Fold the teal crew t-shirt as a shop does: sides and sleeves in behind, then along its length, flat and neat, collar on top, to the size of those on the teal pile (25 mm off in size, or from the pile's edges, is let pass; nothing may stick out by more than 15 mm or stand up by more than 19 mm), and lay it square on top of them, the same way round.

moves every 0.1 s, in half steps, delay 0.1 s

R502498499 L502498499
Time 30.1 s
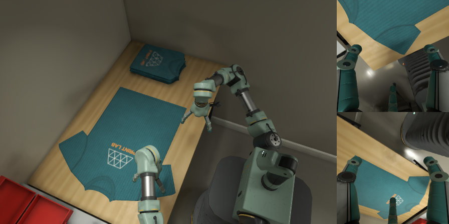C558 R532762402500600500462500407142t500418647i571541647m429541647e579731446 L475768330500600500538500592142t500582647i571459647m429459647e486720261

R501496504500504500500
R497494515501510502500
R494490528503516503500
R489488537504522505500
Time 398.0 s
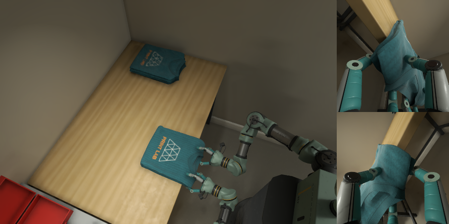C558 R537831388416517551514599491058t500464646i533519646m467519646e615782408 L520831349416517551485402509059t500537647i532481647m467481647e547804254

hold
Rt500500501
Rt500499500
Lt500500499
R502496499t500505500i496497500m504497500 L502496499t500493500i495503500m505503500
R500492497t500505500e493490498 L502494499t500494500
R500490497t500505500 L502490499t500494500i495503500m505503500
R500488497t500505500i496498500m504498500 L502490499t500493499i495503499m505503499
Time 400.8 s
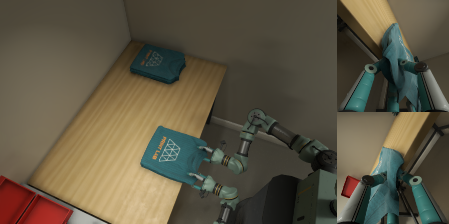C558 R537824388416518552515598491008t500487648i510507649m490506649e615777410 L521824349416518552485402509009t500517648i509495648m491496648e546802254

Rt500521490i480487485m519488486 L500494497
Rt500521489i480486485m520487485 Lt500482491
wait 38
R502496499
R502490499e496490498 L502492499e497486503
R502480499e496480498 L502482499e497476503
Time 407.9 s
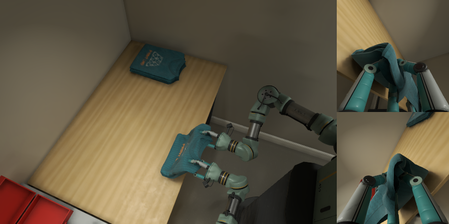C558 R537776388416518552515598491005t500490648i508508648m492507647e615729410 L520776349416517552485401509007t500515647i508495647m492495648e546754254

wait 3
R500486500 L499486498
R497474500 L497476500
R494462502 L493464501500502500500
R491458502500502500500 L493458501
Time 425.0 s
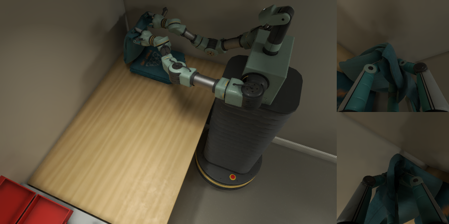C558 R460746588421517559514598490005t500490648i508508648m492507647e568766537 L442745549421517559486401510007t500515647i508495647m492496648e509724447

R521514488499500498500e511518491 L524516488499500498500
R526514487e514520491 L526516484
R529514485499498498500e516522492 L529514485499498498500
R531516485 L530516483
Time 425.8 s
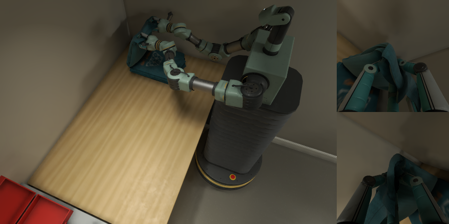C558 R468752585421519558515598489005t500490648i508508648m492507647e575774534 L451752545421519558485402511007t500515647i508495647m492496648e507729442

R529518485 L529518485
R529520485499498498500 L529520485
R527518486 L529518485
R527518486 L529518485500500497500
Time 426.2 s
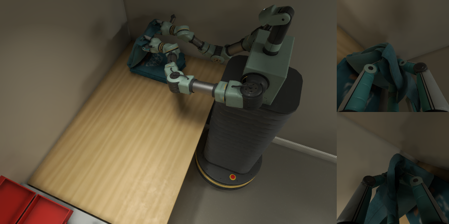C558 R473756582421520557516598488005t500490648i508508648m492507647e579778533 L455756543420520557484402512007t500515647i508495647m492496648e507733440

R527518486499500498500 L526520484
R526518487 L524518485
R524516488 L524518485499500498500
R524516488 L524516488e502508496
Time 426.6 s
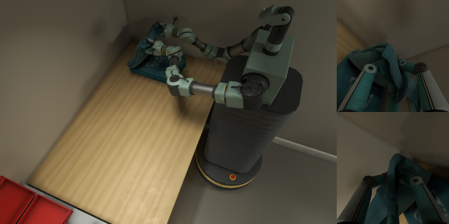C558 R477760581421521557517598487005t500490648i508508648m492507647e583782532 L460760541421521557483402512007t500515647i508495647m492496648e507736438

R522514490 L522514490
R520514489500500497500 L520514489
R518512491e508510488 L518514488499500498500
R517512489e506510488 L517512489
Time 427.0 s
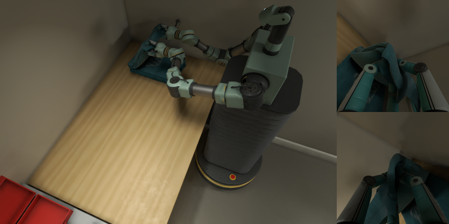C558 R481763579421522557518598488005t500490648i508508648m492507647e587784531 L463763540421521557483402512007t500515647i508495647m492496648e507738437

R515510490 L515510490
R512506493 L512508493
R509502495
L505498496
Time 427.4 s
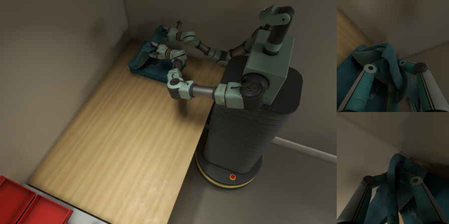C558 R483765578421522557518598488005t500490648i508508648m492507647e589786530 L465765539421522557482403513007t500515647i508495647m492496648e507740436

hold
hold
L502496496
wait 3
R500496497
hold
hold
R505500496 L506500495
R509504495499500498500 L509506492
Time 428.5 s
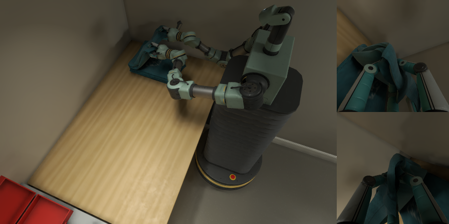C558 R483765578421522557518598488005t500490648i508508648m492507647e590787529 L465765539421522557482403513007t500515647i508495647m492496648e507740435

R515508493 L514510491
R516510492 L515512490
R518514491 L518514491499500498500
R518516491 L520516489
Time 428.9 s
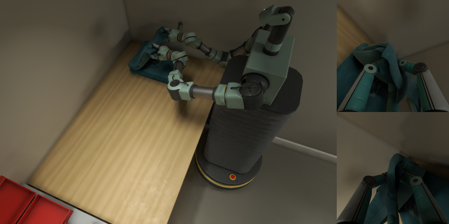C558 R485767577421523557519597487005t500490648i508508648m492507647e591788529 L467767538421522557482403513007t500515647i508495647m492496648e508742435

R520518489497500500500 L520518489
R521518488 L521518488
R524522488 L523522487499498498500
R524522488499500498500 L526522487
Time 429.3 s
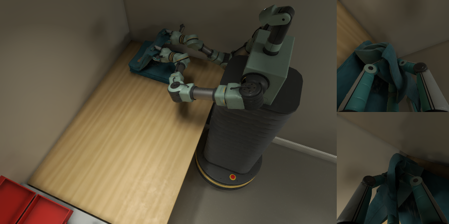C558 R488771576421524556519597486005t500490648i508508648m492507647e595790528 L471771536421523557481403514007t500515647i508495647m492496648e508745434

R524524488 L526524487
R526526487 L526526487
R526528487499498498500 L526528487499500498500
R527528486 L524528485
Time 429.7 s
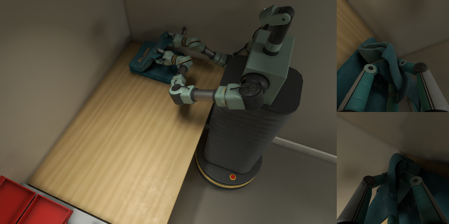C558 R492776574421525556520597485005t500490648i508508648m492507647e599792527 L475776534421524556480403514007t500515647i508495647m492496648e510749433

R526528487499498498500 L527528486499498498500
R527528486 L527530486499498498500
R527530486497500497500e524512485 L527530486
R527530486e523512484 L527530486497500497500
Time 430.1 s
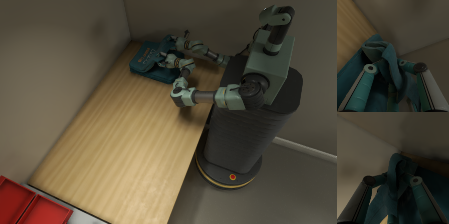C558 R496781572421526555521597485005t500490648i508508648m492507647e605794526 L479781532421526555479403515007t500515647i508495647m492496648e512753432

R526530487497500497500e524510485 L527530486
R526530487e525508490 L526532487497498497500
R526532487497498497500e526508491 L526532487
R526532487 L526532487499498496500
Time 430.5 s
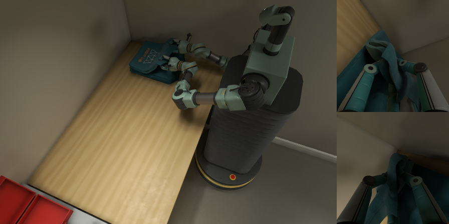C558 R500787570421528555522596483005t500490648i508508648m492507647e610796523 L483787531421528554477404516007t500515647i508495647m492495648e514757431

R526532487497498497500 L526532487
R524530488 L524530488499500496500
R523530487499498496500 L523530487497500497500e508512501
R523528487 L521528488497498497500
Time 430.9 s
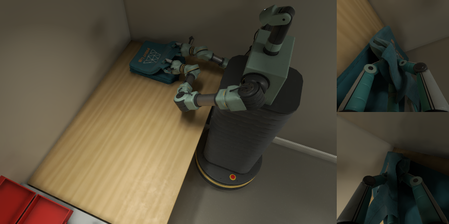C558 R505793568421530554524595482005t500490648i508508648m492507647e616798521 L487793529421530554475405517007t500515647i508495647m492495648e516761430

R521528488 L521528488
R522526490497500497500 L522528490
R521526491 L521526488499498498500
R520524489497498497500 L520524489
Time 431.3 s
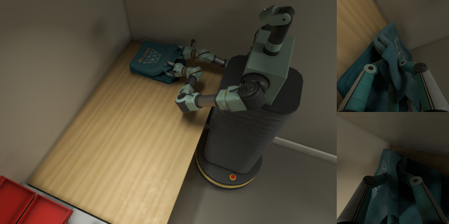C558 R508799567421532553526595482005t500490648i508508648m492507647e620799520 L491799527421531553474405517007t500515647i508495647m492495648e518764430

R518522491 L518524491497498497500
R516522492 L515522490
R514520491499498498500 L514520491
R514518491 L514518491500500497500
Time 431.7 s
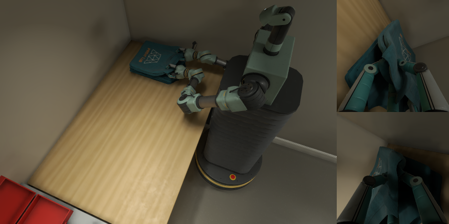C558 R511803565421533552527594481005t500490648i508508648m492507647e624799520 L493803526421533552473406518007t500515647i508495647m492495648e521767430

R512516493 L512514493
R511512494499500498500 L511510494499500498500
R506506495 L506506495
hold
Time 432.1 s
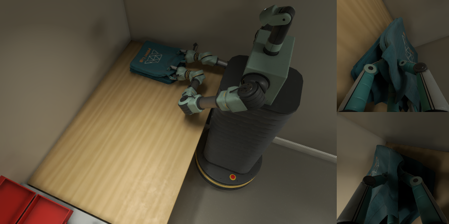C558 R513806565421534551528594481005t500490648i508508648m492507647e627800519 L495806525421534551472406519007t500515647i508495647m492495648e522769430

hold
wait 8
Rt500516491i483488487m516488488 L500496500t500485492i482511488m519511487
R503496497t500503496i495495494m504495495 Lt500495496i495504494m506503494
Rt500489498i509503498m490503498 L502494499t500507499i509495499m491495498
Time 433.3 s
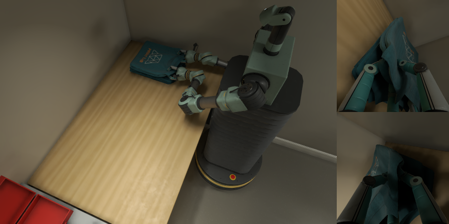C558 R513806564421535551529594481005t500490648i508508648m492507647e627800519 L495807525421534551472406519007t500515647i508495647m492495648e522769430

R503494497t500484499i514506500m485506500 Lt500511500i515492500m486492499
R502492499t500485500i516507501m484507501 L502494496t500511500i516492501m484491500
R502492499i514508501m487507501 L500494497i510495501m489494501
R502492499t500498500i510507500m491506500 L500494497t500502500
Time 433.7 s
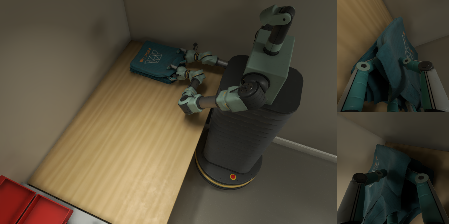C558 R513806564421535551529594481030t500475646i519510646m480510646e627800519 L495806525421534551472406519031t500525647i520489646m480489646e522769430

Rt500501500m495504500 L502494499502498499500t500499500
R502494499i504505501m497503501 L502494499
R502492499503500500500m499502501 L503494497i499500500
Ri501503501m501502501 L503494497m501500500
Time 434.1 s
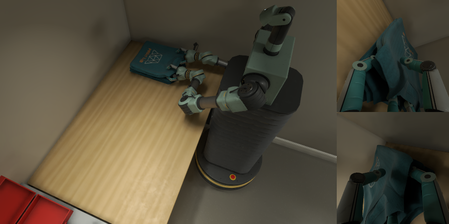C558 R513805564421535551529594480042t500473646i527514646m473515646e627800519 L495805525421534551471406518039t500527646i524486647m475486646e522769430

R502492499i500502501m502500500 L503494497m502501500
Ri499501501m503499500
R502494499i498500501m503499500 L502494499
R505494496i497499501m503498500 L505494496
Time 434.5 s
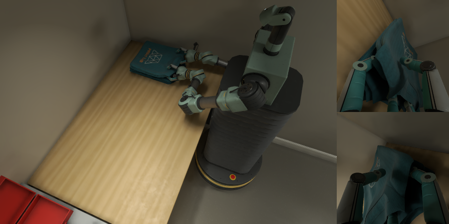C558 R513804565421534551529594481043t500473646i527516647m474516647e627800519 L496805525421534551471406518038t500527646i523486647m477486647e522769430

R509494495 L508496494
R512496493i497498499e505502493 L511496491
R514496491i498498499m501499500e507502492 L512498490
R515496490e508502491 L515496490
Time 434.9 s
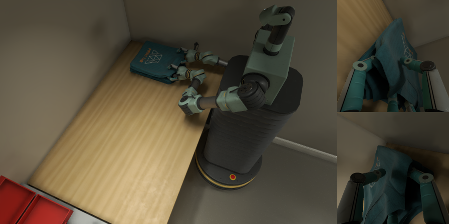C558 R514804564421534551529594481039t500473646i524515648m476514647e628800519 L496805525421534551471406518037t500527646i523486647m477487647e523769429

R515496490e511502494 L517498489
R517496489e513502494 L517496489
R518496488e515502493 L518496488
R521496488e516500492 L521496488
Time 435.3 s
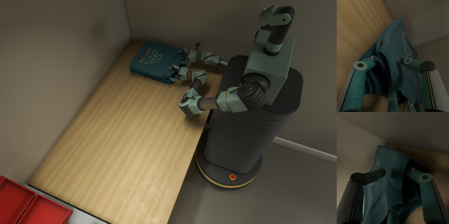C558 R517804563421534551529594481038t500473646i523514647m477514647e630800518 L499805523421534551471406518037t500527646i523486647m477487647e523771428

R523496487e516500492 L523498487
R523498487e518500491 L523498487
R523498484e518502491 L523498487
R521498485e518502491 L523498487
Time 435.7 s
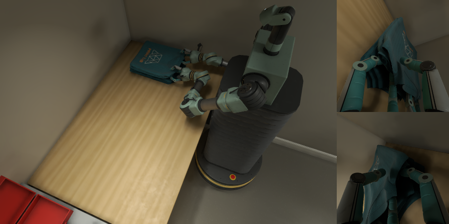C558 R520804561421534551529594482038t500473646i523514647m477514647e634800516 L502805522421534551471406518037t500527646i523486647m477487647e525773427

R523498484e518502491 L524498485
R524500485e520500489 L523500484
R524500485e520500489 L523500484
R524500485e520500489 L524500485
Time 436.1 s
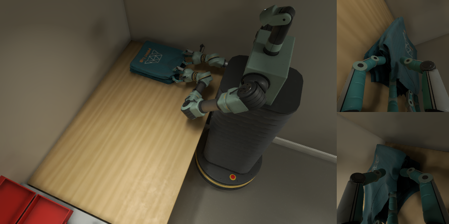C558 R524804559421534551529594481038t500473646i523514647m477514647e638800514 L506805520421534551471406518037t500527646i523486647m477487647e526775426

R521500485e520500489 L524502485
R521500485e518500491 L523502487
R521500485e517498489 L520500486
R520498486e517498489 L520498486
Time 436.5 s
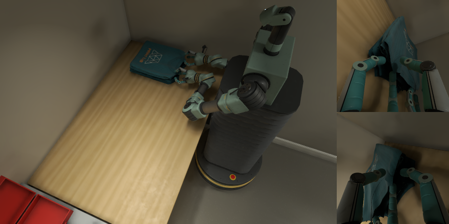C558 R528805557421534551529594481038t500473646i523514647m477514647e641800512 L510806518421534551471406518037t500527646i523486647m477487647e528777424

R520498486e517498489 L520498486
R518498488e515500490 L520498486
R518496488e514500491 L517498486
R517496489e512500493 L516498487
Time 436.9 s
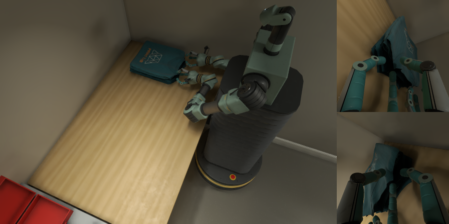C558 R531805555421534551529594481038t500473646i523514647m477513647e645800510 L513806516421534551471406518037t500527646i523486647m477487647e530779423

R515498490e511498494 L514496489
R512498490e509498495 L514496491
R511498491e507498497 L512498493
Re503500497
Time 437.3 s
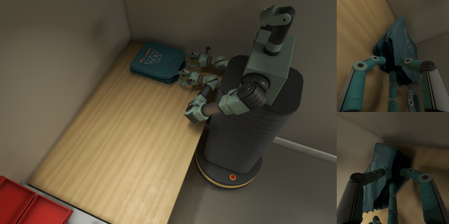C558 R534805553421534551529594481038t500473646i523514647m477513647e647800509 L516806514421534551471406518037t500527646i523486647m477487647e531780422

hold
hold
hold
hold
L502488496499502498500t500505500i504498500m496498500
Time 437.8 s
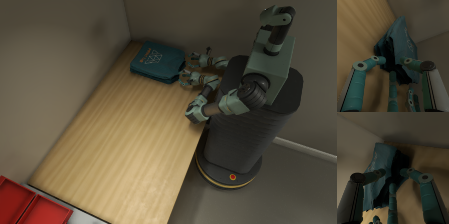C558 R534805553421534551529594481038t500473646i523514647m477513647e648800508 L517806514421534551471406518037t500527646i523486647m477487647e531781422

L502480493499504498500t500513500i511494500m489494500
L501470492497506497500t500520500i518490500m482490500
L501468492497508497500t500524500i522488500m478487500
L499462493496510495500t500521500i519489500m481489500
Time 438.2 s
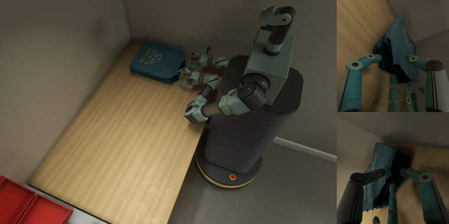C558 R534805553421534551529594481038t500473646i523514647m477513647e648800508 L517803513423536552470407520068t500543647i536479647m464479647e530780421

L499462493493510495500e468474492
L497456493493510495500
L497454493493512495500
L494452492495512494500
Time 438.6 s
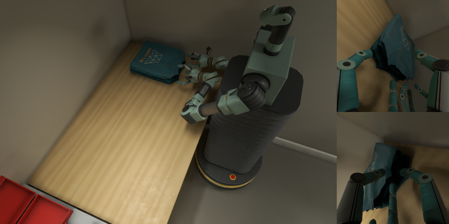C558 R534805553421534551529594482038t500473646i523514647m477513647e648800508 L517797512427540556469408525102t500560647i551471647m449471647e525776419

L492452493494514492500
L489450496494514492500
L487450497494514492500
L485448497494514492500
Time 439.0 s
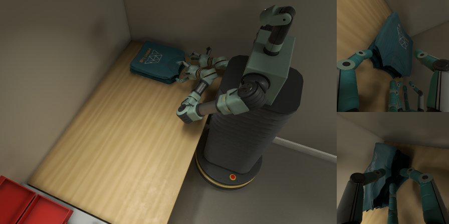C558 R534805553421534551529594482038t500473646i523514647m477513647e648800508 L515789512434545560467411531103t500560647i551470647m449471647e519771417

L483448498494514492500
L479448499491516492500
L478448502491516492500
L474450503491516492500
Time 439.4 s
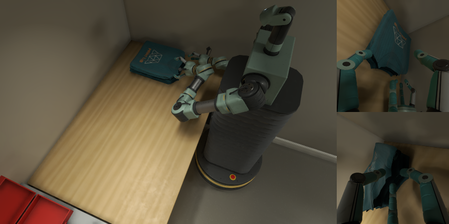C558 R534805553421534551529594482038t500473646i523514647m477513647e648800508 L512781512441551563466414538103t500560647i551470647m449471647e513763416

L473452504492516491500
L471454506491516492500
L469456507488514492500
L469458510485514491500
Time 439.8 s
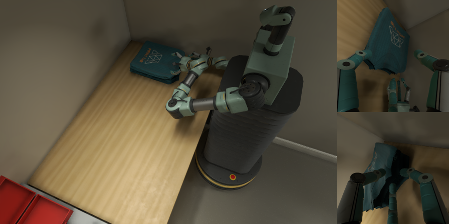C558 R534805553421534551529594482038t500473646i523514647m477513647e648800508 L507773513450557565466418546103t500560647i551470647m449471647e506752414

L469460510485514491500
L468464511485514491500
L468466511485514491500
L467470514485514491500
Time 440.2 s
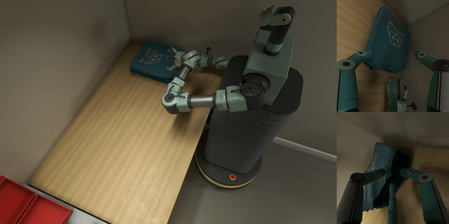C558 R534805553421534551529594482038t500473646i523514647m477513647e648800508 L502768515458565563466424555103t500560647i551470647m449471647e500741414

L467472514485514491500
L467476514488512492500
L470478514488512492500
L470482514488512492500
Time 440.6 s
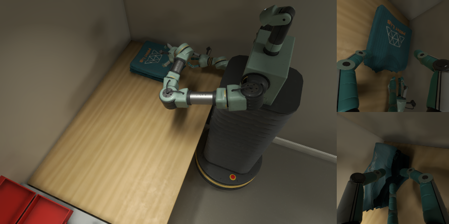C558 R534805553421534551529594482038t500473646i523514647m477513647e648800508 L496764518466572561467431564103t500560647i551470647m449471647e498731415

L473484514488510494500
L474486513488510494500
L477488513491510495500
L478490510491508495500
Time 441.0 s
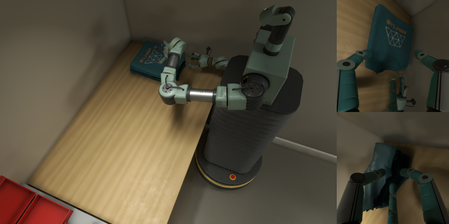C558 R534805553421534551529594482038t500473646i523514647m477513647e648800508 L491762520473578557469437571103t500560647i551470647m449471647e497726417

L479494509493508495500
L482494509493506495500
L486496509495506497500
hold
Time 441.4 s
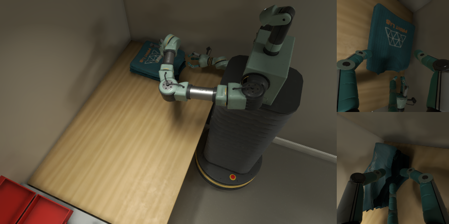C558 R534805553421534551529594482038t500473646i523514647m477513647e648800508 L488761522478581554470441575103t500560647i551470647m449471647e498723420

L497496500
hold
L500496497500500500500
hold
hold
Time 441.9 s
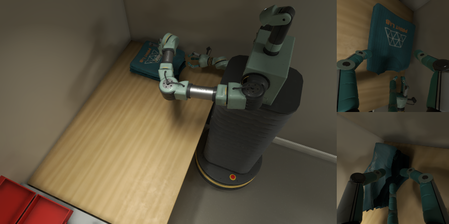C558 R534805553421534551529594482038t500473646i523514647m477513647e648800508 L487761523479582554471442576103t500560647i551470647m449471647e498722421

R502492499t500504500i496497500m504498500 L499498496t500503500i503498500m496498500
R502486499t500512500i489493500m511494500 L495498491501500502500t500512500i511494500m489494500
R502480499m511494500 L491498486504500502500t500520500i517490500m483490500
R499476498500502500500t500512500i489494500m511494500 L490498485505498503500t500517500i516491499m484491499
R499474498t500504498i494497497m506497497 L489498483507498502500
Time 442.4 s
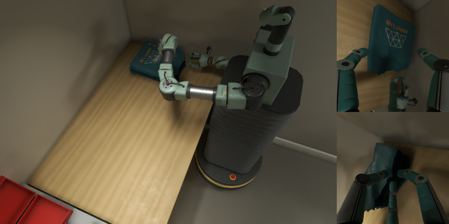C558 R534804553421534551529594481019t500483647i515509647m485509647e648800509 L486761522479581554471442576127t500572647i562464647m438465647e498723420

R497472500t500502500i497498499m503498499 L487498484507498502500t500504500
R496472501500502500500t500503499i495497498m504497498 L486498483507500502500m499499500
R493468503t500508497i490494495m510494495 L486498483507500502500
R490468503500504500500t500499500i501500500m499500500e466506496 L485498481507500505500t500499500
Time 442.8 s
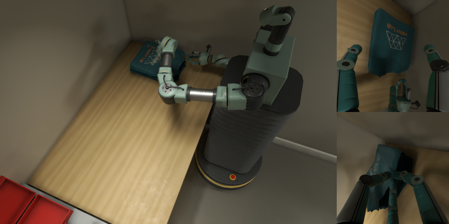C558 R534800553422534552529594481006t500488646i509505646m491506646e646800509 L483761520477579557471439573142t500583647i571459646m429459646e497725416

R488466504t500504498i495497497m505497497e462506497 L482500481508498504500t500499500
R484466505500504500500t500499502i502502502m498502502 L482500481508498504500
R481464508t500502499i496498498m504498498 L479498481508498504500
R478464510500504500500t500503499i495498498m505498498 L479498481508498504500
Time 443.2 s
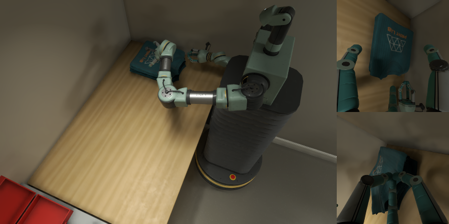C558 R532794554423534554528594480001t500491645i507504645m493504645e641801509 L480761517475576560472435571142t500582647i571459646m429459646e497727412

R474462513500504500500t500499501i502501501m499501501 L479500481509498505500
R470462514500504500500 L478500479509498505500
R466460515500504500500t500499501 L478498479511500504500
R463460517500504500500m499501501 L478498479511500504500
